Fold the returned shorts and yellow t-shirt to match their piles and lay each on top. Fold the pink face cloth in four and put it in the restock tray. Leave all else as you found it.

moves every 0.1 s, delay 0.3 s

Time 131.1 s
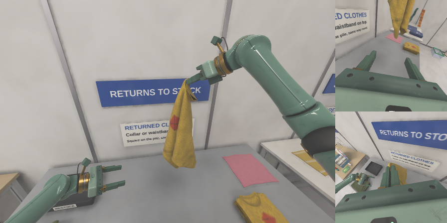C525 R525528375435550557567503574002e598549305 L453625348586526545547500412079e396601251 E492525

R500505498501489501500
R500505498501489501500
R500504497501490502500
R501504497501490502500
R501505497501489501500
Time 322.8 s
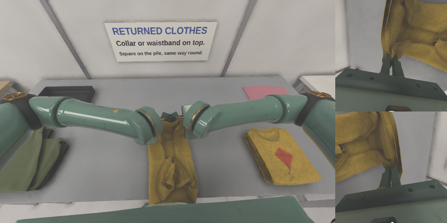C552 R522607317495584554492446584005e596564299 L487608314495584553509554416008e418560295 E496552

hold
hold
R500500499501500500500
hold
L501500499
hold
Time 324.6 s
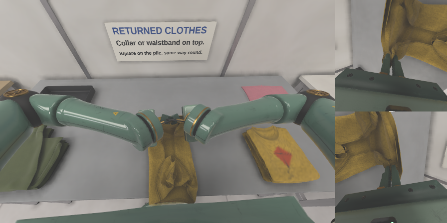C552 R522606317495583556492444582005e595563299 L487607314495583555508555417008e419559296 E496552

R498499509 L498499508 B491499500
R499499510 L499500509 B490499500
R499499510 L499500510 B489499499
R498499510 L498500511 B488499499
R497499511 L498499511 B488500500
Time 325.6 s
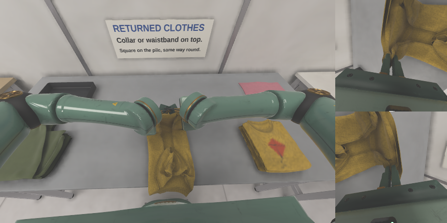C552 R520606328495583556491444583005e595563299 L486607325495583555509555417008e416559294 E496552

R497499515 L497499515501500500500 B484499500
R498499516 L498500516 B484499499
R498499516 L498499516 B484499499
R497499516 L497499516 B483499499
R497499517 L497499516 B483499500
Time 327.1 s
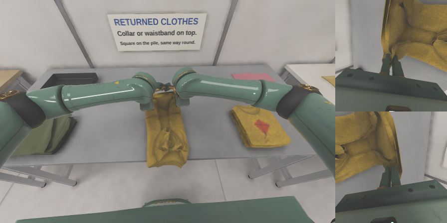C552 R516606354495583556492444583005e588561302 L482607350495583555509555417008e417559295 E496552

R497499516 L497500516 B483499500
R497499516 L497500516 B483499499
R497499515 L497499515 B484499499
R498499515 L498499515 B484499500
R498499515 L498500515 B484499500
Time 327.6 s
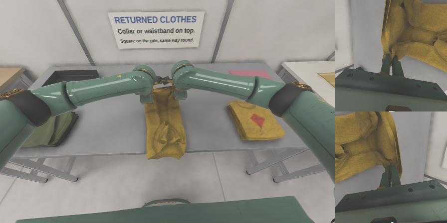C552 R515606363495583556491444582005e584561304 L480607359493583555509556417008e419559296 E496552

R497499514 L498499514 B485499499
R498499513 L498499513 B486499499
R498499513 L497499513 B486499500
R498499513 L498500512 B487499500
R498499511 L498499511 B488500499
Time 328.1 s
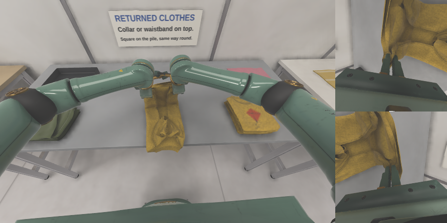C552 R513606371495583556491444582005e579560305 L479607367494583555509556417008e422558297 E496552

R498499511 L498499511 B489500499
R498499510 L498499511 B489499500
R498499509 L498499509 B490499500
R499499508 L499499508 B491499500
R499499508 L499499508 B492500500
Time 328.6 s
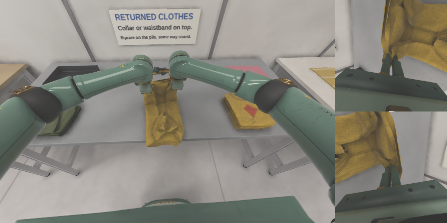C552 R512606377495583556491444582005e575560306 L478607374494583555509555417008e425558298 E496552

R499499507 L499500507 B492500500
R499499506 L498499506 B493500500
R499499505 L499499504 B495499500
R499499504 L500499504 B496499499
R499500504 L500500504 B496500499
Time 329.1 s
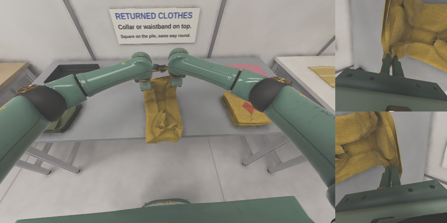C552 R512606382495583556491444582005e572559307 L477607378494583555509555417008e428558298 E496552

R500499502
L499499500 B498500500
hold
hold
hold
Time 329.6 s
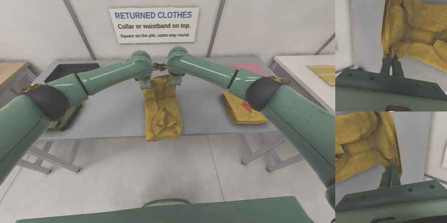C552 R511606384495583556491444582005e569559307 L477607380494583555509556417008e429557299 E496552

hold
hold
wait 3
R500495495502500500500 L500495495502500500500
R501490490504500501500 L500490490504500500500
R502486484505500501500 L501486484505500501500
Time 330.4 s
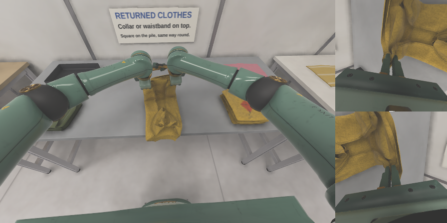C552 R511606384495583556491444582005e569559307 L477607381494583555509556417008e429557299 E496552

R501486480506500501500 L501486480506500501500
R501488479507500501500 L502488479507501501500
R502491478507500501500 L501491478508501500500
R502496478507500501500 L502495478508500500500
R502501477507500501500 L502500477507500501500
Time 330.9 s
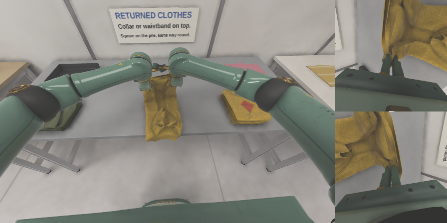C552 R512601378494579562492438578005e576559306 L477602375493579561509561421008e423557298 E496552

R502505477507501501500 L502505477506500501500
R502507477507501501500 L502507477506500501500
R502510477507500501500 L502510477507501501500
R502512477507500500500 L502511477507501501500e494511493
R502513477507501500500 L503512477507500500500e496512493
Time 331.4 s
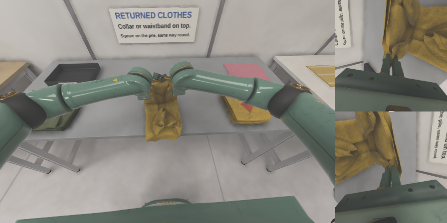C552 R513600366493569572493428569005e585564302 L478601362493569572507572431008e415562293 E496552

R502514478507501501500 L503513478507500500500
R502514479507500501500 L502514478506500501500
R502514479507500501500 L502513480506500501500
R502514479507500501500e503514491 L502514480507500501500
R502515480507500500500 L502514481507500501500
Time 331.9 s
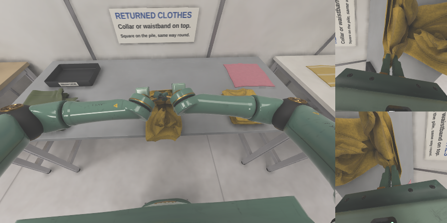C552 R514606355493561579495420560005e589571298 L479607352493561579506580440008e413567290 E496552

R501515482507500500500 L502515481507501501500
R501516482507501501500 L502516482507501500500
R501517482507501501500 L501517482507500500500
R502518482507500501500 L501517482507500501500e504515491
R502518483507500501500 L502517483507500501500e505514492
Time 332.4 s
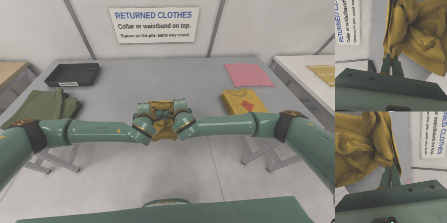C552 R514615344492549587495413549005e590581292 L480616341493550587504587451007e413578284 E496552

R502518484507500501500 L502518484507500501500e505514491
R501519484507500500500 L501518484507500500500
R501519484507500500500 L501518484507500500500
R501519485506500501500 L501519485506500501500
R501519485506500501500e495512491 L502519486506500501500
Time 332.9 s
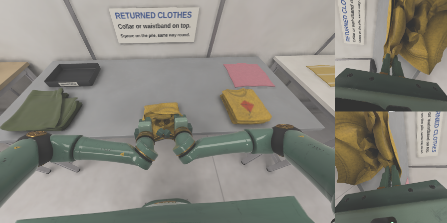C552 R515624336492539592497408539005e590587287 L480624333492539592503592461007e415584280 E496552

R501520486506500500500e494511491 L502519487506500500500
R501519487506500500500e494511490 L501519487505501500500
R501515490505500501500 L500515489504501500500
R501511492503500501500 L500512492503500500500
R501506496 L501506496
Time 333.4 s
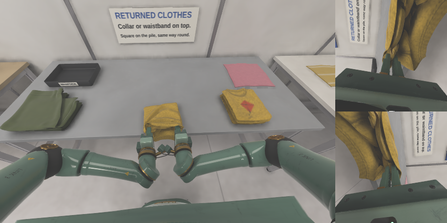C552 R516634328492529595498404529005e588594281 L481634326492529596502596472007e418592274 E496552

hold
R500500500
hold
hold
hold
